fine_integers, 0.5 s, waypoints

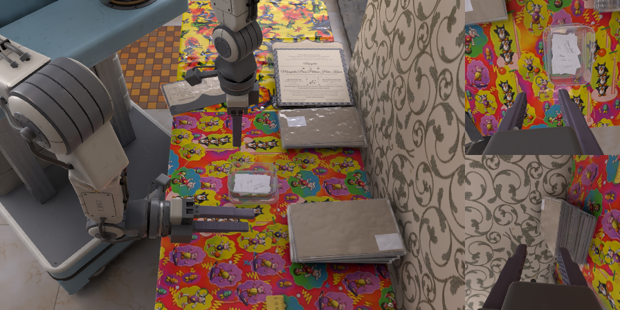R 741 44 129, 66 73 -18, -12 -13 -98, 40. L 588 181 137, 0 0 -100, 71 -71 0, 40. Camera 986 -235 832, -42 42 -80, 72 70 0
74091,4414,12914,-16618,6420,-5313,3990,58844,18092,13741,29001,12007,18,4000

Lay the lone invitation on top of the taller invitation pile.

done
